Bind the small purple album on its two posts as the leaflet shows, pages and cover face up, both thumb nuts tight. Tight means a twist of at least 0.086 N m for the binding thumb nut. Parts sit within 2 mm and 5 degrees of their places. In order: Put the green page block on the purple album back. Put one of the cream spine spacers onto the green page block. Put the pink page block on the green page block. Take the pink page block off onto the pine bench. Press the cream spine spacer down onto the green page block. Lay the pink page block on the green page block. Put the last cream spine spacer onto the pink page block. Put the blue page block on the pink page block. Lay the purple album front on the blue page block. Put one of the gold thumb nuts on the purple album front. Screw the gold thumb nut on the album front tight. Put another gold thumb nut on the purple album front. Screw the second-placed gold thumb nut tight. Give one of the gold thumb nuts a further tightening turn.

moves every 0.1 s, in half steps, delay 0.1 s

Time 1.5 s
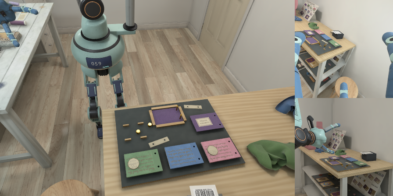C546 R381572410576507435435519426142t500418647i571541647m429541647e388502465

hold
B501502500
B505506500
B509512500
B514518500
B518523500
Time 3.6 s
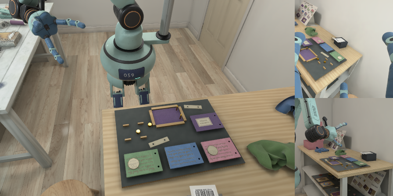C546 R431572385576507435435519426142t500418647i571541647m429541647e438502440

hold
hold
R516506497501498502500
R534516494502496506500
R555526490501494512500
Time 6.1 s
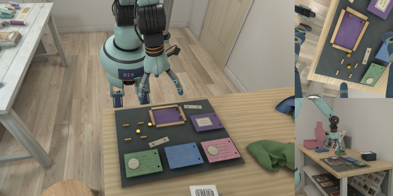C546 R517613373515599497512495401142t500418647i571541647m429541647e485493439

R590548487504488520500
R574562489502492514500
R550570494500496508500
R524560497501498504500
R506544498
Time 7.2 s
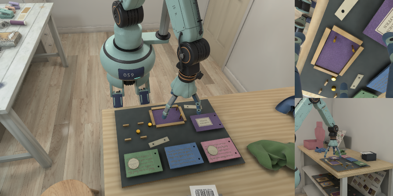C546 R536633371500600500521500402142t500418647i571541647m429541647e503507420

R483502470
R472502448t500504500i496498500m504498500
R463502430t500503500i496498500m503498500
R455504417t500503500m503498500
R451506410t500501500i499500500m501500500
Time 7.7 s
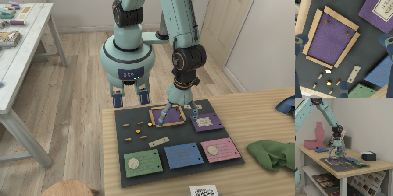C546 R530633360500600501521501402136t500424647i565538647m434538647e501510414

R449506409t500505501i492495502m508495502
R449504409t500501500i500499500m501500500
R451504410t500505501i493496501m507496501
R451504408t500498500i503502499m497502499
R454504413t500498499i503502499
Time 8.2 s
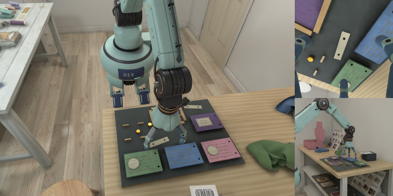C546 R516635335500600501521501402125t500428647i560535648m440535648e496521401

R457504423t500498499
R467504443m498501499
R478502461
R490500480
hold
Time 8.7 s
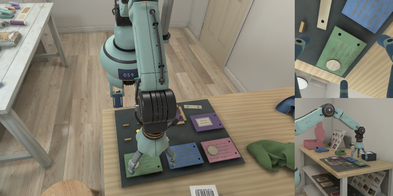C546 R507635316500600501521501402130t500427647i563536647m437537647e492533391

hold
hold
R494510493
R488522487
R485532485
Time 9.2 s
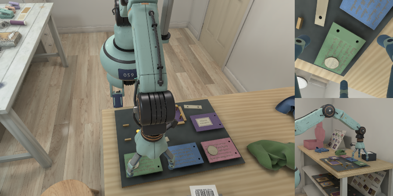C546 R506636315500600500521500402130t500427647i563536647m437537647e491534391

R488536489
R494532493
R497524497498500499500
hold
R500504500
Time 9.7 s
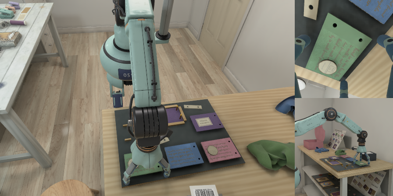C546 R503645312500600500521500402130t500427647i563536647m437537647e490540387

hold
hold
Rt500507500i496497500m505497500
Rt500513500i491494500m510494500
Ri491495500m510494500
Rt500507500i491495500m510494500
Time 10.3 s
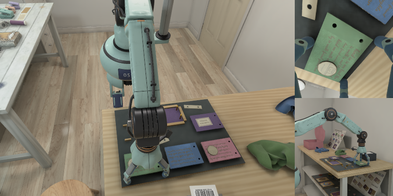C546 R503645312500600499521499402114t500436647i557533647m443533647e490540387

Rt500498500i496498500m509494500
Rt500496501m503498501
Rt500501501i495496501m503497501
Rt500502501i494496501m504497501
Rt500508500i491494500m509495500
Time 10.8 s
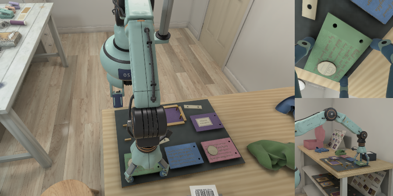C546 R503645312500600499521499402104t500435647i550529647m451529647e490540387

Rm508495499
Rt500510500i494495499m507495499
Rm505494499
Rt500508500m503494500
R500496500t500508500m503493500
R500484500
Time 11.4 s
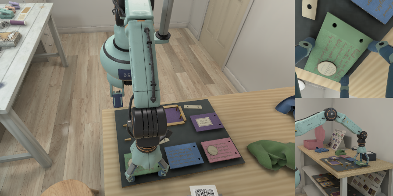C546 R503645312500600499521499402098t500436647i546528647m455528647e490540387

R501468502
R504452507i498494500
R509448518
R522460546
R536480575
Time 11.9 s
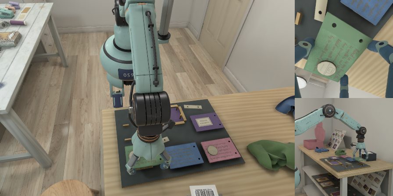C546 R505634315500600499521499402098t500436646i547528647m454527647e490533391

R546492593m503493500
R547498597
R547500597
R544500594
R546498593
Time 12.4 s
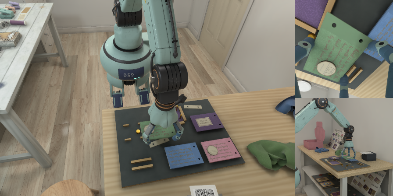C546 R518633344500600499521499402098t500436646i547527647m454527647e496515407

R546500593
R542502588i499494500
R536506575
R525518549
R511526522
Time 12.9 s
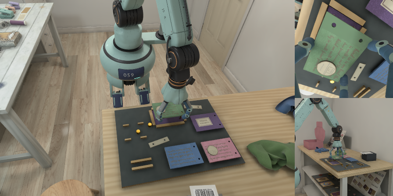C546 R528634364500600499521499402099t500435646i547527647m454527647e499508416

R502518506
R501508502502500499500
hold
hold
hold
R499502498
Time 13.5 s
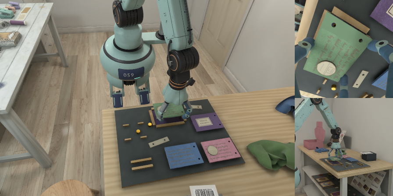C546 R528638366500600500521500402099t500435646i547527647m454527647e501509416

R497508497
R498510499
R500510500
R500510500
R500510500
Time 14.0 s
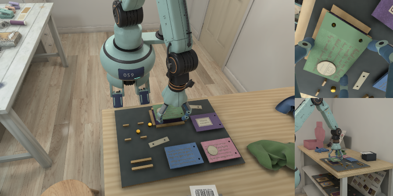C546 R528640365500600500521500402099t500435646i547527647m454527647e501510414

R500512500
R500512500
R500510500
R500498500
hold
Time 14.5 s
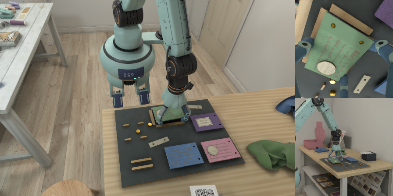C546 R528642365500600500521500402098t500435646i547526647m454527647e501512413

hold
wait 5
R500502500
R498506501
R498508501
R500508500
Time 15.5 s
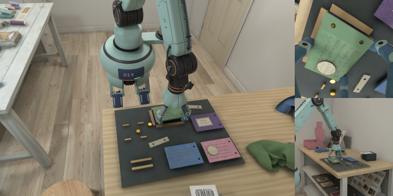C546 R528642366500600500521500402098t500435646i547526647m454527647e502512413

R500510500
R500510500
R500510500
R500500500
hold
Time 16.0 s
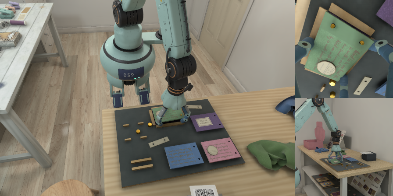C546 R528644365500600499521499402098t500435646i547525647m454526647e502513412

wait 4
Rt500509501i500498500m502495500
Rt500504502i505501501m496498501
Rt500494502i513507502m490503502
Rt500487501i517511501m479511501
Rt500485500i516511500m478513499
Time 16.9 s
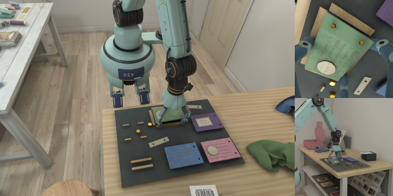C546 R528644365500600500521500402110t500432648i555530648m449528648e502512412

Rt500490499i511508499
Rt500495499i508505498m493505498
Rt500498499
hold
R500496500t500509500i492496500m508496500
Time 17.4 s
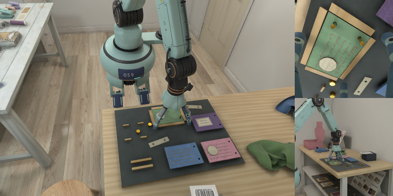C546 R528644365500600500521500402142t500418647i570541647m429541647e502513412

R500486500t500513500i490494500m510494500
R502478501i490494500m509495500
R507472504t500508499i491495499m509495499
R512468507t500506500i491495500m509495500
R518464511501502502500t500505500i490495500m509495500
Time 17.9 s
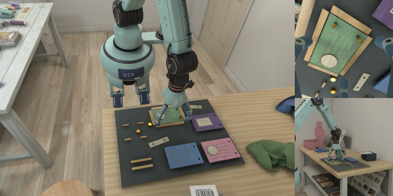C546 R529638366500600500521500402116t500433647i557533647m443533647e501509416

R527468515501504502500t500506500i490494500m510494500
R540480522500508500500t500507500i490494500m509495500
R548490528500512500500t500508500i490494500m509494500
R554496530500514500500t500508500i490494497m510494498
R555500532500514500500t500508500i490494493m510494495
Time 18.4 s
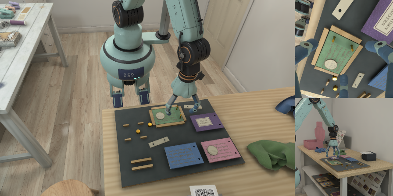C546 R537633371499600500515500401090t500442647i543525647m455526647e503507420

R555502532500514500500t500508500i490494490m511494491
R552502529501514498500t500508500i489494489m511494488
R547506526501510498500t500511494i490494493m510495491
R540512522500506500500t500512490i497498496m508496495
R535518519500506500500t500512488i498499498m502499498
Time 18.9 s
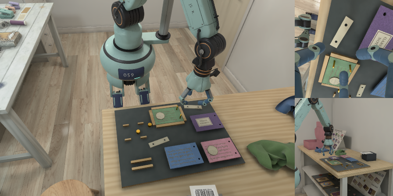C546 R553633380500600500502500400051t500458644i525515634m474515634e511509422

R525522516t500512491i498499499m503498499
R513524509t500509495
R502524501t500504501i496498498m504497498
R499524498t500493504i499499500m501499500
R498524501t500498499
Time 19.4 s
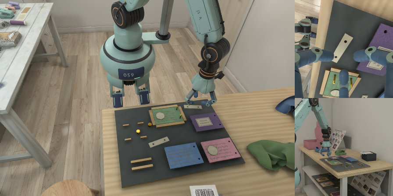C546 R558639383500600500500500400037t500473633i523513632m478513632e515511421

R500522500t500501497m499501501
R500518500t500504497
hold
R500502500t500503500
hold
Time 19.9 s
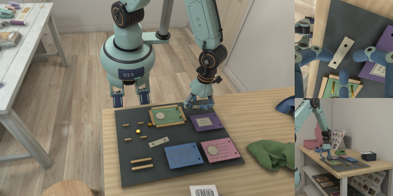C546 R557644383500600500500500400037t500472633i523513632m478513633e517514419

hold
R500502500
R500506500
R501510502
R499510502
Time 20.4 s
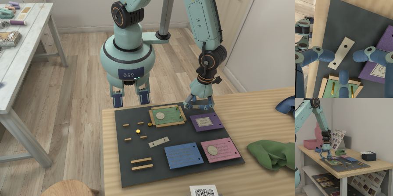C546 R557645383500600500500500400036t500474633i523513632m478513633e517515418

R498510501
R500510500
R500512500
R500512500
R500510500
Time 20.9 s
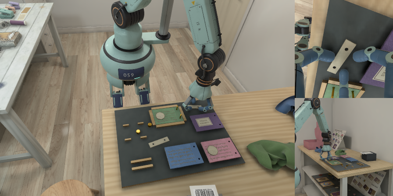C546 R557648383500600500500500400036t500474633i523513632m478513633e518516417

R500510500
R500510500
R500510500
R500500500
hold
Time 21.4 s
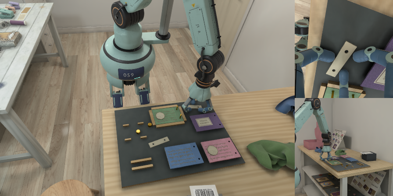C546 R557650383500600500500500400036t500474632i523513632m478513632e519517417

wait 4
Rt500504500i496498500m504497500
hold
Rt500504500i496498500m504497500
R500502500t500503500i496498500m504498500
Rt500503500i496498500m504498500
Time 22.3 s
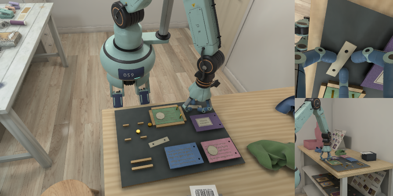C546 R557650383500600500500500400028t500478633i519511632m481511632e519517417

Rt500498500i496498500m500501500
Ri496497500m499500500
Ri496497500
Ri496497500
Ri496497500
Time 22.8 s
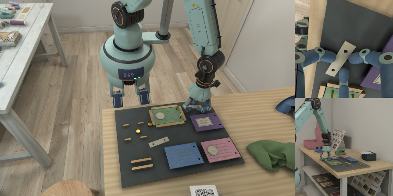C546 R557650383500600500500500400025t500476633i515509633m482510633e519517417

Ri498499500
Rt500504499i498498498m503498498
Rt500505498i497498497m505497497
hold
Ri497497498m503498499
